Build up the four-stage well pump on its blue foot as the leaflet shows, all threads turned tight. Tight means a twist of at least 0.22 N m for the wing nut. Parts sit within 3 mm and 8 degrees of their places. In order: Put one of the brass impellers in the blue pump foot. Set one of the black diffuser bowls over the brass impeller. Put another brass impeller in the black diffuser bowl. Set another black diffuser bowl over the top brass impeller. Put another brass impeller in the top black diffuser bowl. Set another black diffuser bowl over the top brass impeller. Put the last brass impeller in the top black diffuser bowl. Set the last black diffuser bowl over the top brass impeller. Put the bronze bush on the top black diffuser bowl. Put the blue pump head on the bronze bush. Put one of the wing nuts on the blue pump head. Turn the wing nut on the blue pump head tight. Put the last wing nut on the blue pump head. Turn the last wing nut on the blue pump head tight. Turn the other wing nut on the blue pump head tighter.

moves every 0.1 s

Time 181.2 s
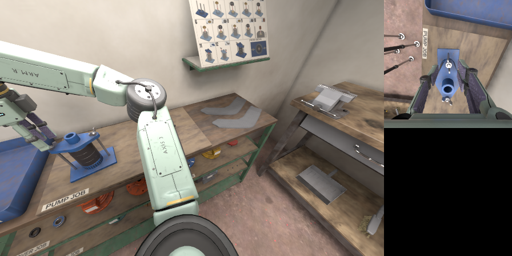C542 R387574316500600500434500575042e470546324

R500500501500437500500e500499500
R499501501500438500500
R500499500500439500500
R499500500500439499500e500498499
R499502501500437499500
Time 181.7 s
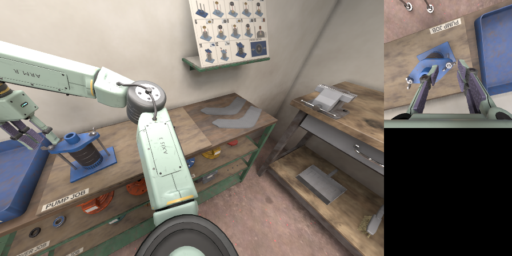C542 R386574316500600500404500473042e470547324

R499504500500438500500e501500500
R499509500500438500500e503501501
R500511500500440500500e502505503
R500510500500452500500e500509504
R499509500500465500500
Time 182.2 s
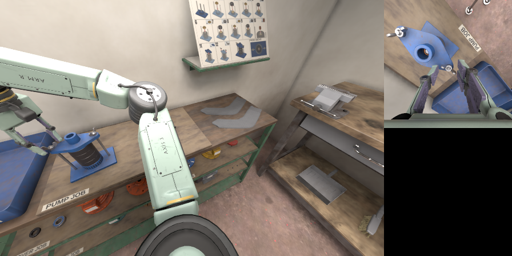C542 R386578316500600500475500403042e470549325

R500505500500481500500
R500502499
hold
hold
R500500500500502500460
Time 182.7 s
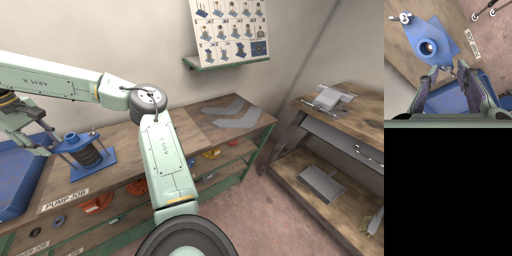C542 R386580316500600500491500400042e470551326

R500500500500503500460
R500500500500504500460
R500500500500507500500
R501500502500514500500
R502500503501523500500
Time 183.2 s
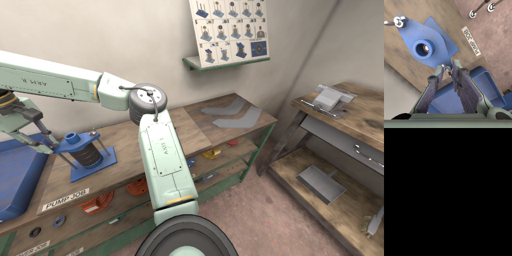C542 R386580316500600500479500402015e470550326

R501499501500538500500
R501499501500553499500
R501499501500560500500
R502499501501563500500
R502499501501562500500
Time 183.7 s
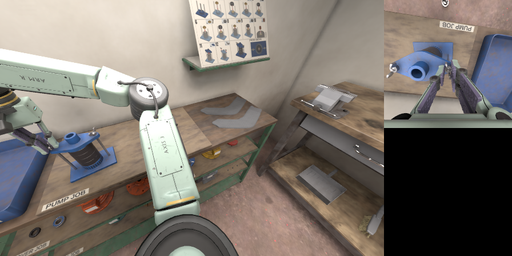C542 R386580316500600500411500454013e472545324

R502499501500562500500
R502499501500562500500
R502499500500562500500e504491497
R502499500500563500500e502495498
R502499500500562500500e502496499
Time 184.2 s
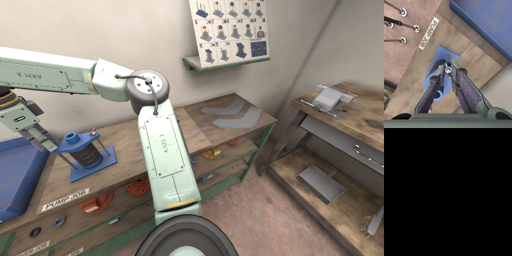C542 R386580316500600500413500549013e474540322

R502499500500562500500e501499500
R502499500500561500500
R502499500500562499500e500500500
R502499499500563499500e500500500
R501499499500563499500e498504501
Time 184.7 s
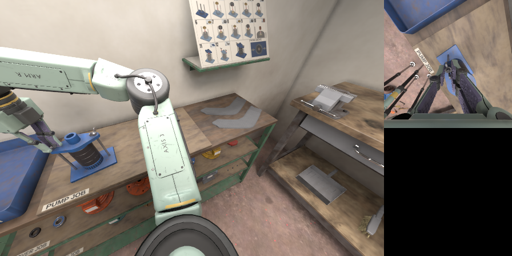C542 R386580315500600500513500599013e474540322

R501499499500563499500
R501499499500562499500e499501500
R501499499500561499500e499500500
R501499500500561499500e499501500
R501499500500561500500e499499499
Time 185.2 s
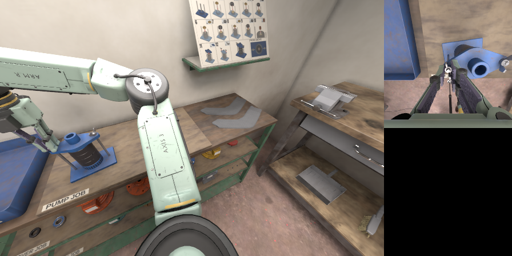C542 R386580315500600500594500533013e474540322

R501499500500562500500e499501500
R500499500500562500500e499501500
R500499500500562500500
R500499500500560500500
R501499500500549500500
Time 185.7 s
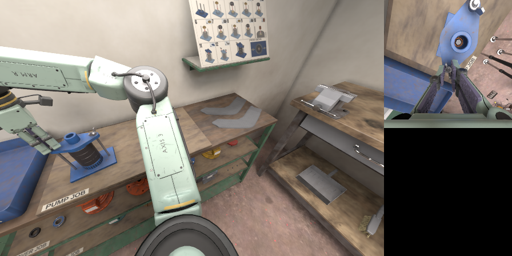C542 R386580316500600501573500432013e474537321

R501499500500535500500
R500499500500519500500
hold
R500499500
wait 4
R500498500
hold
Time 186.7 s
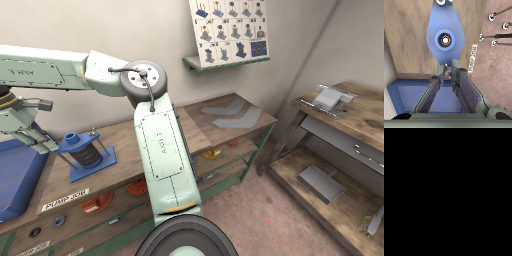C542 R386580316500600500546500411013e475535319

hold
R500494500500490500529
R500490500500478500500
R500485499500461500500
R501488499500448500500e494511505
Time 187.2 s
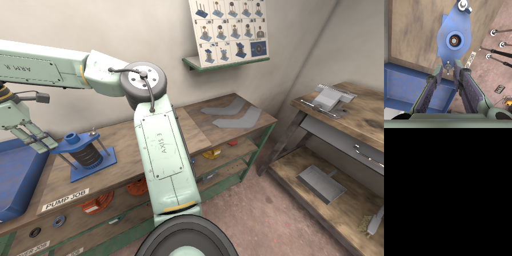C542 R386576316500600500577500437028e474536320

R500492499500441500500e494516507
R501496500500440499500e494514506
R501498499500439499500e494513505
R500500499500440500500
R500502500500439500500
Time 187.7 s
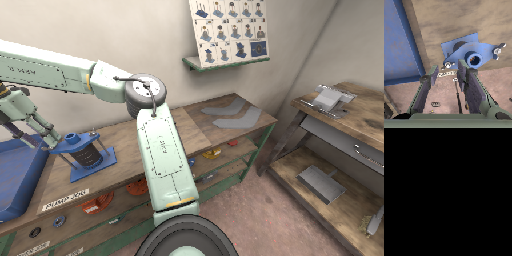C542 R386574315500600500593500538042e471543323

R501505500500439500500
R501508500500438499500
R501511500500440499500e501507503
R501511500500452500500e503502502
R501509500500466500500
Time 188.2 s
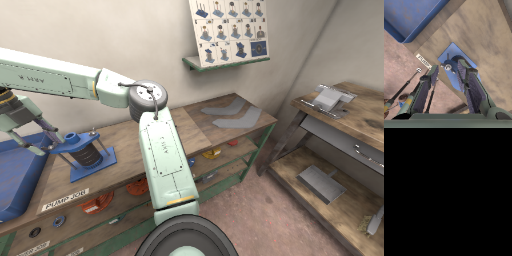C542 R387579315500600500520500598042e471548325

R500505500500482500500
hold
R500500500500499500500
hold
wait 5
R500501500
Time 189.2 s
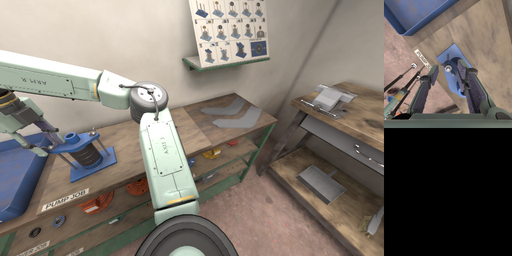C542 R387580315500600500509500600042e471549325

hold
hold
hold
R500500500500501500460
R500500500500502500460
R500500500500504500460
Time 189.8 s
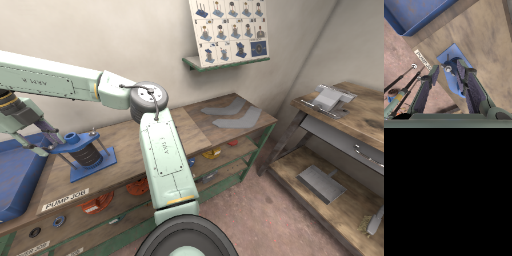C542 R387580315500600500511500599036e471549325

R500499500500507500464
R500499499500514500500
R498499497500522501500
R499500498500536500500
R499500499500548501500
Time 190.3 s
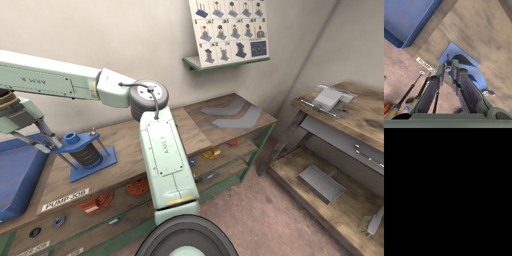C542 R387580315500600500543499590015e472546325

R499500500500552501500
R499500500500553500500
R498500501500555500500
R499500501500554500500
R499500501500545500500e502492496
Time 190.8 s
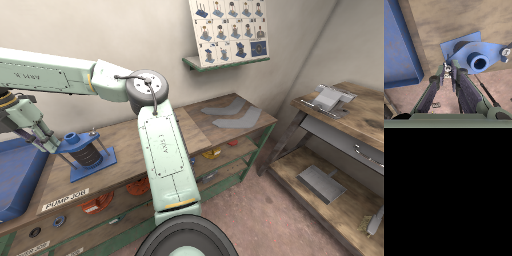C542 R386580315500600500598500518014e474540322

R499500501500534500500
R500500502500520500500
hold
hold
hold
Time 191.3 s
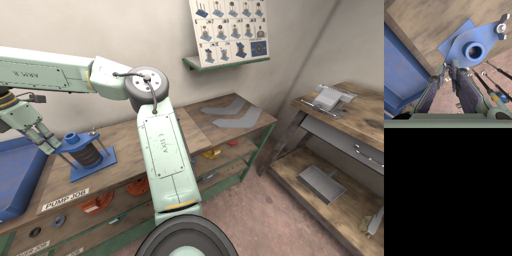C542 R386580315499600500599501487014e474538322

R500499501500501499520
hold
R500499500
R500496500
R500483500500496500500
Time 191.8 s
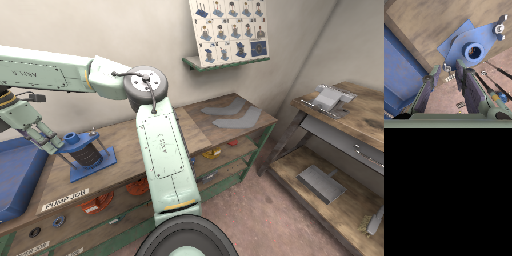C542 R386579315500600500599500487034e474538321

R500469500500490500500
R500463499500475500500
R500466500500461500500
R501470501500452500500
R504472503500448500500
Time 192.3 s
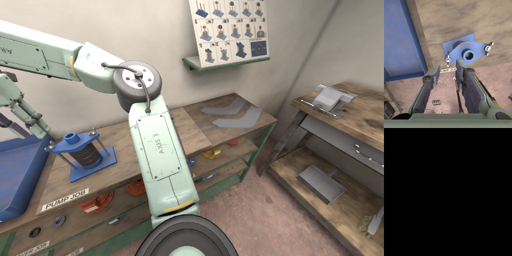C542 R386563315500600500593500536034e470535318

R508477505501445500500
R513484508501445500500
R518492512500446500500e512502507
R522497514500445499500e519501508
R525502516500445499500e524502509
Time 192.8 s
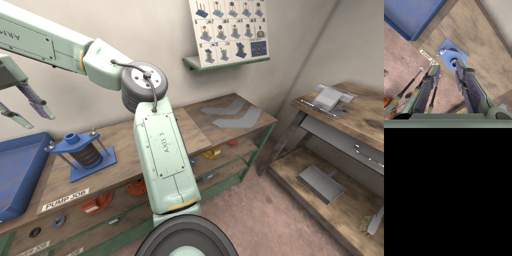C542 R393555320500600500523500597034e474535320

R527506517500446499500e526505510
R527508518500447500500e527507511
R526509517500447500500e526509511
R523514515500445499500e523513511
R519519513500446499500e520514510
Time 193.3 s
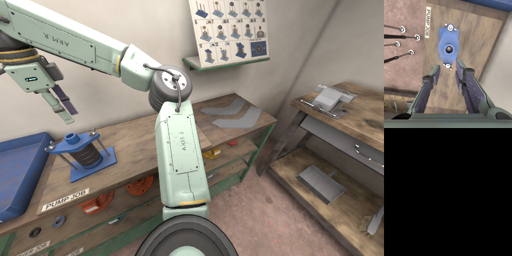C542 R407560329500600501433499574034e487540325

R514525510500446499500e520512508
R510527507500449499500e516512507
R506527503500456499500e513509505
R503522501499468500500e509508504
R501513500499482500500e505504502
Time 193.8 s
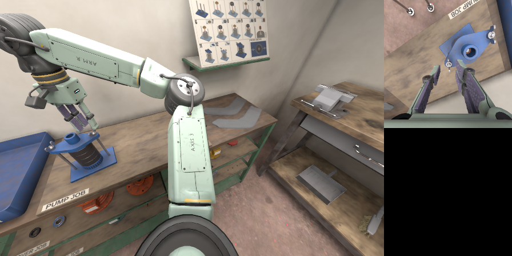C542 R412572332500600501400500507034e495545329

hold
hold
hold
hold
R499506500
R499513501
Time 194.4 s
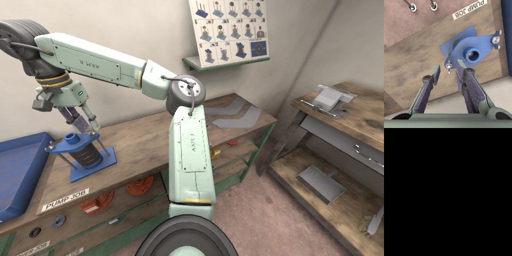C542 R412574332500600500400500496034e496546329

R499516501
R499513500
R500507500
hold
R500500500
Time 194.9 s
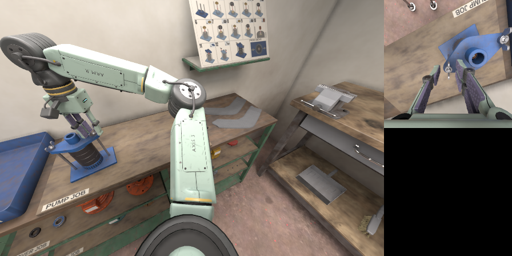C542 R411580332500600500400500497034e497549330

hold
hold
hold
R500500500500500500466
R500500500500502500500
R500500500500504500500
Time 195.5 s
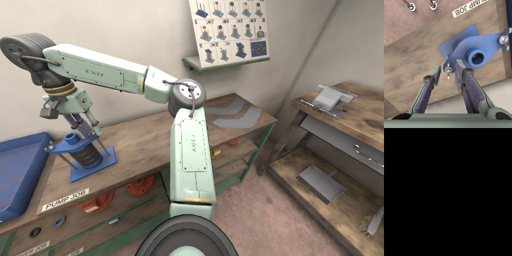C542 R411580332500600500400500498029e496549330

R500500500500507500500
R500500500500514500500
R500500500500523500500
R500500500500539500500
R500500499500553500500
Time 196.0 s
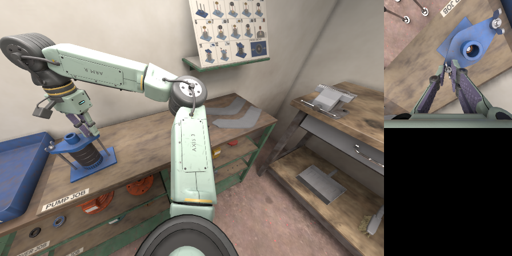C542 R411580332500600500406500533013e497546329

R500500499500559500500
R500500499500561500500
R500500499500562500500e502492496
R499500499500563500500e500496498
R499500500501562500500e499501500
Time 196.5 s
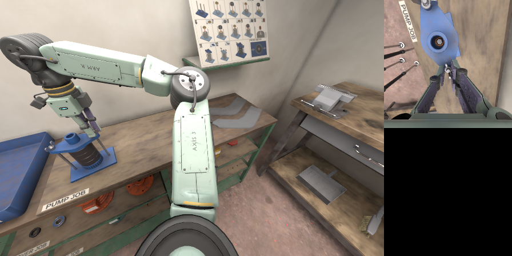C542 R411580332500600500483500598013e499540326

R499500500501564500500
R499500500501563500500e500500500
R499500500501560500500e500500500
R499500500500551500500e499505503
R499500500500538500500e499503502
